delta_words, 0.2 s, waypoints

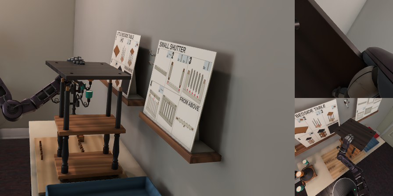R -274 219 1455, 56 -9 -82, 8 -98 17, 10, tips 12 25 104, 16 49 105, 4 48 105, -10 46 102, -21 47 91. Base. Camera 707, 2 23 97, 100 -9 0

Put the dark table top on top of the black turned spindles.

R right 27 down 15 near 7 tipnear 3 cw 11 tipright 2 close 10t501542475i501479489m500490495r501492496l500500499 B500500500
